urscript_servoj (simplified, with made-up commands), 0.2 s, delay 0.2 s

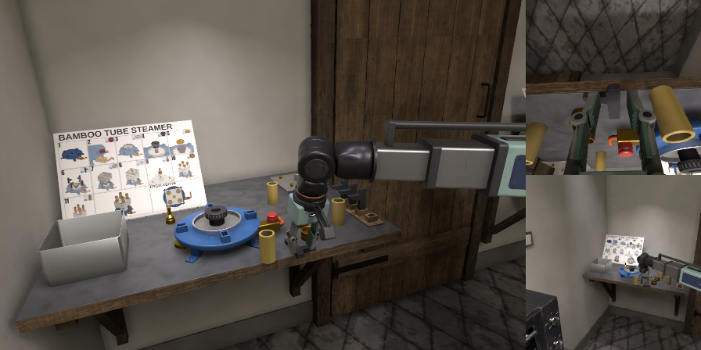R joints 25 93 81 73 -16 -85 -115, 607 -324 40, 0 -30 -95, 100 0 0, 34. Torso joints 537. Base. Camera 891 293 430, -29 -90 -31, -95 32 -5
servoj([0.4327, 1.6201, 0.081, 0.073, -0.2722, -1.4899, -2.0027])
rq_move(165)
set_torso([0.537])
set_base([0.000, 0.000, 0.0000])

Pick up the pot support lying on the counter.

servoj([0.4350, 1.5802, 0.081, 0.073, -0.2700, -1.4566, -2.0051])
